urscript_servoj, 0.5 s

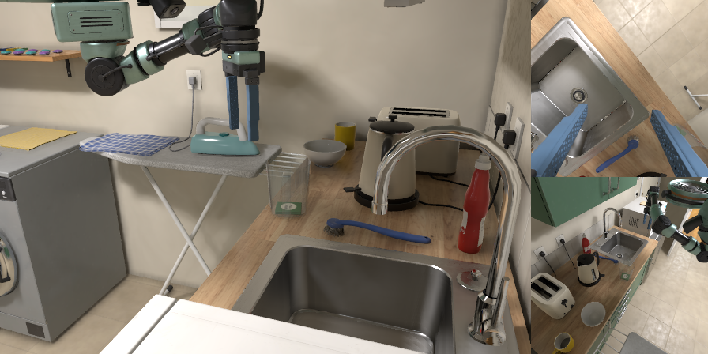R joints 27 110 79 77 73 104 71, 231 -438 1234, 0 0 -100, 0 100 0, 80. Torso joints 669. Camera -61 -1167 1447, 39 85 -37, 91 -42 -2
servoj([0.4763, 1.9150, 1.3873, 1.3486, 1.2657, 1.8145, 1.2474])
rq_move(0)
set_torso([0.669])

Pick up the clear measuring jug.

servoj([0.4797, 1.9209, 1.3837, 1.3388, 1.2622, 1.8222, 1.2512])
set_torso([0.622])
